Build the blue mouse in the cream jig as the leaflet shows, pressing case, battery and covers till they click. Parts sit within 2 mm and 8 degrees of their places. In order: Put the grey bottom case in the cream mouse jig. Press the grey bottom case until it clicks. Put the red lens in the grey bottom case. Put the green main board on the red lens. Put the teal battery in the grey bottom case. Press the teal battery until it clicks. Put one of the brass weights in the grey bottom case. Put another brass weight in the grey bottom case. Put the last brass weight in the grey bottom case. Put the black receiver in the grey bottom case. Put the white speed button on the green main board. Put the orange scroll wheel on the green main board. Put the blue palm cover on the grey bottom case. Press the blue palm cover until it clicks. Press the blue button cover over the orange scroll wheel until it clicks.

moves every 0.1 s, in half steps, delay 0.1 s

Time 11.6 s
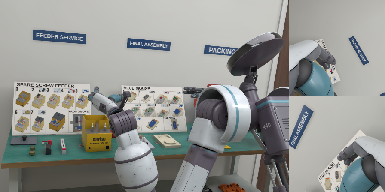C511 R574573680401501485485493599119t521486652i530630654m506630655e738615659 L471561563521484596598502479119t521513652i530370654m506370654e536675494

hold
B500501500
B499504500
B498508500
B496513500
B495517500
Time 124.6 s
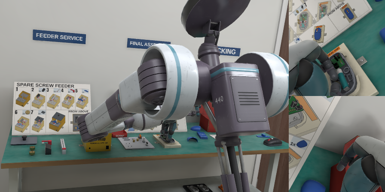C511 R598611725520598497514500599040t521516653i521600655m509554593e666532622 L543634640497600501528502404000t524456634i527427635m509445579e453599557

Lm500502509
Lm500500508
hold
Lm499499503
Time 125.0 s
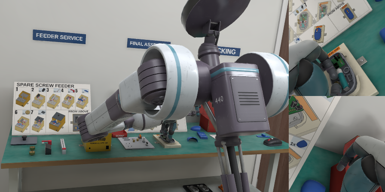C511 R598611725520598497514500599040t521516653i521600655m509554593e666532622 L543634640497600501528502404001t524458633i527425635m509447589e453599557

hold
L495490498m500500501
L486472498
L461468496e464480490
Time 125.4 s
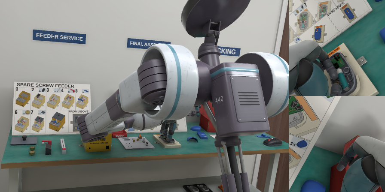C511 R598611725520598497514500599040t521516653i521600655m509554593e666532622 L542633640497600501528502404002t524458634i527425635m508446592e452598556

L428482492e438480467
L404498488499500498500e424484445
L394502486e419486434
L392500486e422484433
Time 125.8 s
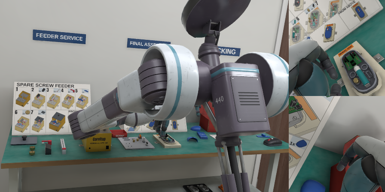C511 R598611725520598497514500599040t521516653i521600655m509554593e666532622 L527629638497600501528502404002t524458634i527425635m509446592e438594547

L392502486499500498500e426482431
L397500488e430478431
L402500488501500497500e437478432
L415500489e450480440
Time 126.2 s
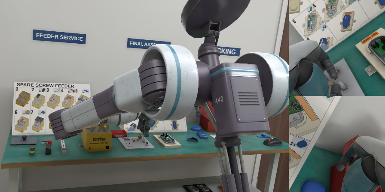C511 R598611725520598497514500599040t521516653i521600655m509554593e667532622 L506629635498600501527502404002t524458634i527425635m509446592e424590533

L434500491499500498500e463484453
L460500494e478488473
L481502498
hold
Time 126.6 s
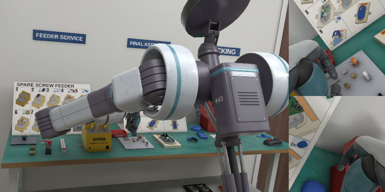C511 R598611725520598497514500599040t521516653i521600655m509554593e666532622 L494629633500600501527501404002t524458634i527425635m509446592e419587526

hold
hold
L512512503
L521524508
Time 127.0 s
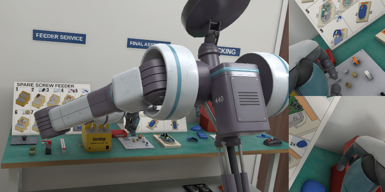C511 R598611725520598497514500599040t521516653i521600655m509554593e666532622 L494629633499600501527501404002t524458634i527425635m509446592e419587527

L523530507
L513526505
L505522502
L500518500
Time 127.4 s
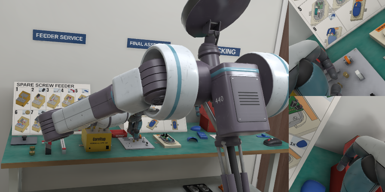C511 R598612725520598497514500599040t521516653i521600655m509554593e666532622 L498635635499600501527501404002t524458634i527425635m509446592e422591528

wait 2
L500500500
hold
Lt500498500i500502500
Lt500495500i500505500
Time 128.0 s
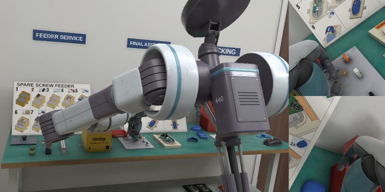C511 R598611725520598497514500599040t521516653i521600655m509554593e666532622 L498637635499600501527501404002t524458634i527425635m509446592e422592528

hold
Lt500496500i501505500
Lt500501499i500501499
Lt500498498i500503498m500500499
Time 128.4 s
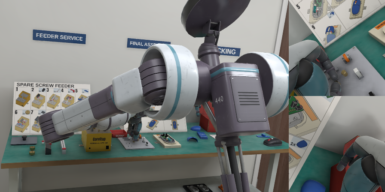C511 R598611725520598497514500599040t521516653i521600655m509554593e666532622 L498637634499600501527501404000t524455634i527429636m509446592e422592528

Lt501496497i501504497m500500496
Lt501494497i501505497
L500496500m500500496
L503476501t501493497i501506497m500500496
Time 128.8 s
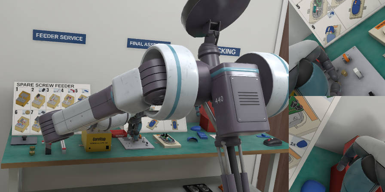C511 R598611725520598497514500599040t521516653i521600655m509554593e666532622 L498637634499600501527501404000t524455633i527430635m509446589e422592528

L510454502500496500500m500500496e499482521
L537448509500488500500m500500496e523490549
L571458515500478500500m500500496e555508576
L599476522500470500500e585526593
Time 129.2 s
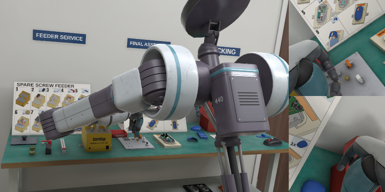C511 R598611725520598497514500599040t521516653i521600655m509554593e666532622 L502629635500600501533501406000t524455633i527430635m509446584e426591536

L609492524499466503500m500500496e605530597
L611500525499464503500e616532593
L610500524499464503500e621526589
L608502523498466501500m500498499e620518581
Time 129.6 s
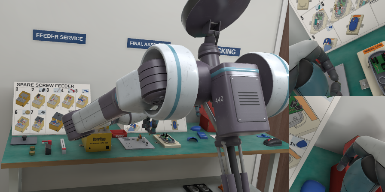C511 R598611725520598497514500599040t521516653i521600655m509554593e666532622 L523627640500600501554501416000t524455633i527430635m509446580e448597555

L599504522501470502500e601490579
L569516516501478502500e567486553
L535528508501488502500e537498522
L510524502
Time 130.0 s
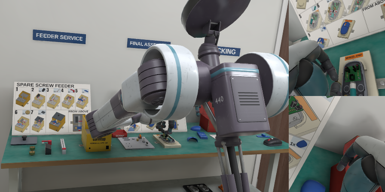C511 R598612725520598497514500599040t521516653i521600655m509554593e666532622 L540629644499600501569501428000t524455633i527430635m509444579e463596565

hold
hold
hold
L500504500497500499500
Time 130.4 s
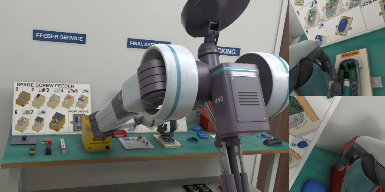C511 R598611725520598497514500599040t521516653i521600655m509554593e666532622 L541631644499600501570501428000t524455633i527430635m509444579e464597565

L500508500496500500500
L500510500
L500510500
hold
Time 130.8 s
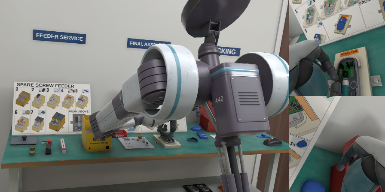C511 R598611725520598497514500599040t521516653i521600655m509554593e666532622 L541632644499600499570500428000t524455633i527430635m509444579e464597565

hold
hold
L500502500
L500504500
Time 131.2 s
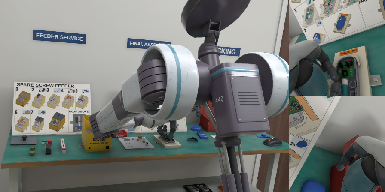C511 R598611725520598497514500599040t521516653i521600655m509554593e666532622 L541633644499600499570500428000t524455633i527430635m509444579e464598565

L500504500
hold
hold
Lt501495497i501504498
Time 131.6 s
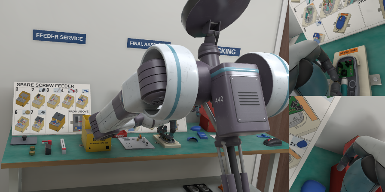C511 R598611725520598497514500599040t521516653i521600655m509554593e666532622 L541634644499600499570500428000t524455633i527430635m509444579e464598565

Lt500498499i500501499
Lt500501500i500499500
hold
Lt500502500i500499500
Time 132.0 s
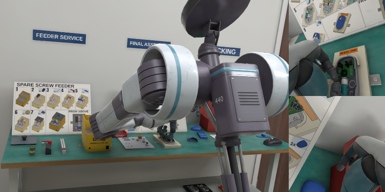C511 R598611725520598497514500599040t521516653i521600655m509554593e666532622 L541634644499600499570500428000t524456633i527429635m509444579e464598565

Lt500503500i499496500m500501505
Lm500500507
Lm500500507
Lm500500507
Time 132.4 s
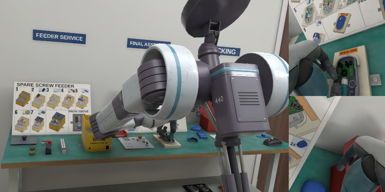C511 R598611725520598497514500599040t521516653i521600655m509554593e666532622 L541634644499600499570500428003t524458633i527425635m509444585e464598565

L500498500m500501506
L497494499m500501505
L488480499500502500500
L471468496500506500500m500500502e460462503
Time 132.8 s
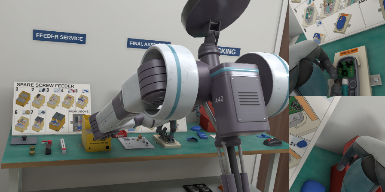C511 R598611725520598497514500599040t521516653i521600655m509554593e666532622 L541633644499600499569500428003t524459633i527425635m509445591e464598565

L438474491500514500500e418444490
L406490489500520500500e391452460
L389504484500524500500e385470432
L385502485501524497500e388474422
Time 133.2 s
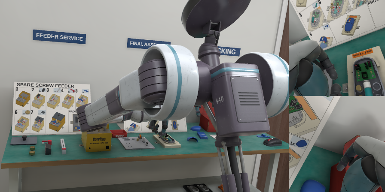C511 R598611725520598497514500599040t521516653i521600655m509554593e666532622 L524629642498600500560501420003t524459633i527425635m509445593e445588558

L389500485501524497500e396474418
L398502486501522497500e414490414
L417502488502518499500e437496426
L440504490502512499500
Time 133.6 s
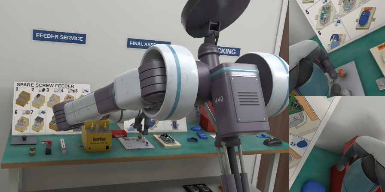C511 R598611725520598497514500599040t521516653i521600655m509554593e667532622 L503629639499600501546501411003t524459633i527425635m509445593e427585542

L469500495
hold
L498500501
hold
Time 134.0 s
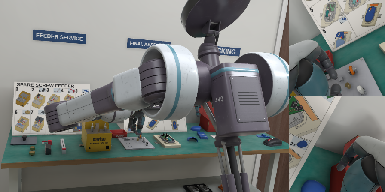C511 R598611725520598497514500599040t521516653i521600655m509554593e666532622 L500629638499600501544501410003t524459633i527425635m509445593e424585538

hold
L500500500
L506506504
L517520508500502500500
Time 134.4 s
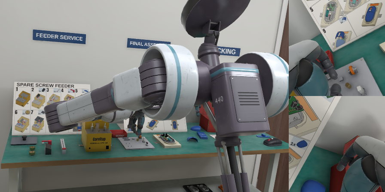C511 R598611725520598497514500599040t521516653i521600655m509554593e666532622 L500630638499600501544501410003t524459633i527425635m509445593e424585538

L519528509
L514526507
L508522503
L503520501
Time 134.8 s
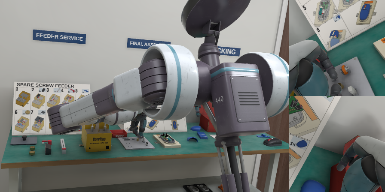C511 R598611725520598497514500599040t521516653i521600655m509554593e666532622 L503635640499600501544501410003t524459633i527425635m509445593e427588539

L500516500
hold
hold
hold
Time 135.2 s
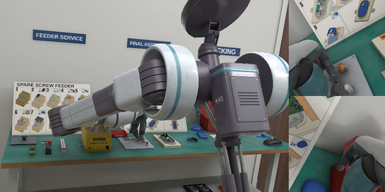C511 R598611725520598497514500599040t521516653i521600655m509554593e666532622 L503637640499600501544501410003t524459633i527425635m509445593e427589539

Lt500498500i500502500
Lt500495500i501505500
hold
Lt500496500i501505500
Lt500501500i499500500
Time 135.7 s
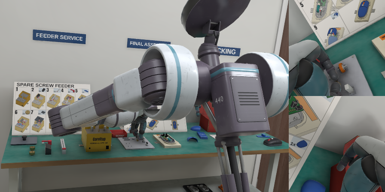C511 R598611725520598497514500599040t521516653i521600655m509554593e666532622 L503637640499600501544501410000t524455634i527429636m509445593e427589539

Lt500499499i500502499m500500499
Lt501496497i501504497m500501496
Lt500494497i501507497
L500496500m500500496
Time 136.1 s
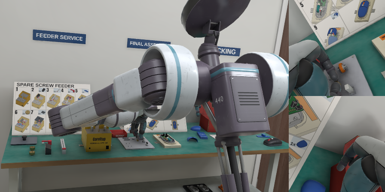C511 R598611725520598497514500599040t521516653i521600655m509554593e666532622 L503637640499600501544501410000t524455633i527429635m509446590e427589539

L503476501t501494497m500500496e496484511
L512454501500502500500m500500496
L544452508500508500500m500500496
L578466512498516501500m500500496e536492549
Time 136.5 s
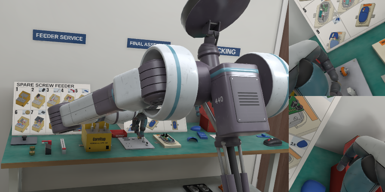C511 R598611725520598497514500599040t521516653i521600655m509554593e667532622 L504631640499600502543502410000t524455633i527430636m509446586e427586541

L604484515498520501500e549498559
L610494519500520500500m500500496e558504559
L612500518500522500500e561508555
L610500517500522500500e562506553
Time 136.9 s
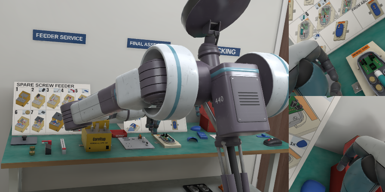C511 R598611725520598497514500599040t521516653i521600655m509554593e666532622 L528628644499600501528501404000t524455633i527430636m509446580e439586555

L606500514502522499500m500499498e561504551
L599502513501520497500e558504544
L571514511501514497500
L541520507502508499500
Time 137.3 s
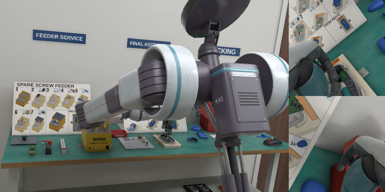C511 R598611725520598497514500599040t521516653i521600655m509554593e666532622 L547629647500600501515501401000t524455633i527430636m509445579e451587564

L514520502
hold
hold
hold
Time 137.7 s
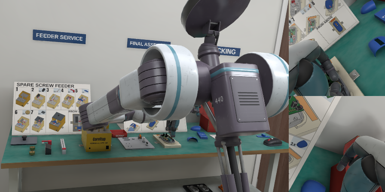C511 R598611725520598497514500599040t521516653i521600655m509554593e666532622 L549631648500600502513502401000t524455633i527430636m509445579e452588564

L499506498502500499500
L497510499504500500500
L497512499504500500500
L498508501
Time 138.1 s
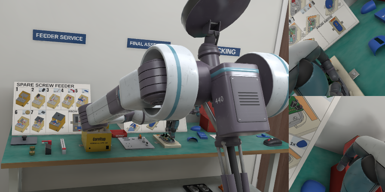C511 R598611725520598497514500599040t521516653i521600655m509554593e666532622 L549633648500600504513504401000t524455633i527430636m509445579e452590563

hold
hold
hold
L500504500
L500506500
